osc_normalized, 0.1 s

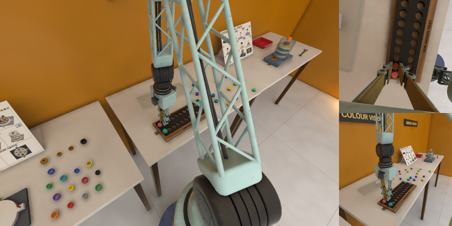R 537 -146 907, 0 0 -100, -100 0 0, 23. Camera 44 165 1645, 53 -38 -76, -58 -81 0

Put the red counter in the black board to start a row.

[0.000, 0.000, 0.000, 0.000, 0.000, 0.000, 1.00]
